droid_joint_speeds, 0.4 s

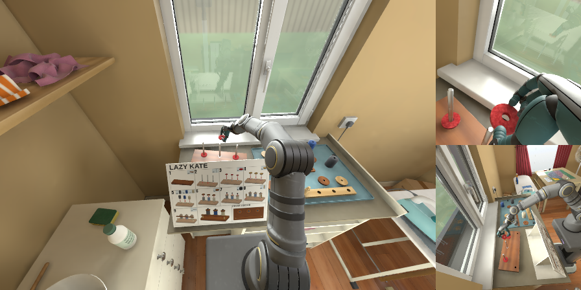R joints 12 36 15 81 33 31 -22, 631 94 184, -4 44 -90, 100 9 0, 21, tips 13 16 91, 14 62 92, 5 37 57. Torso joints 588. Base. Camera 22 154 717, 72 -5 -69, -6 -100 0

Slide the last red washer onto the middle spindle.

[-0.02, 0.05, 0.01, 0.05, 0.05, -0.10, -0.06, 0.78, 0.000, 0.000, 0.000, 0.000, 0.000, 0.000, 0.000, 0.000, 0.000, 0.000, 0.000, 0.000, 0.000]
